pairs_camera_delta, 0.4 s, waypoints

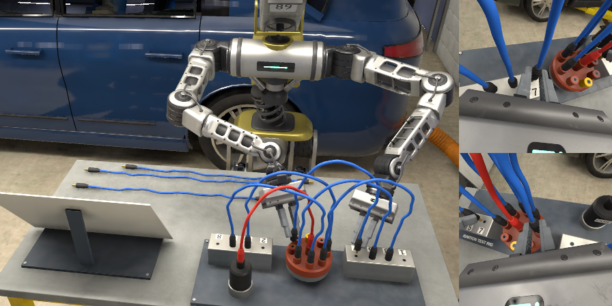R 160 199 1163, 24 95 -20, -95 19 -25, 15. L 329 223 1159, -41 90 -16, -85 -31 43, 15. Base. Camera 970, 0 -82 -57

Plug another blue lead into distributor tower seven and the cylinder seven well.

R: position x=-1 y=+15 z=+11 rotation rx=-0.4 ry=+0.5 rz=+0.1 grip=-15 | L: position x=+1 y=+16 z=+12 rotation rx=-2.5 ry=-0.8 rz=+1.1 grip=-15 | base forward=+0 left=+0 turn_left=+0.0
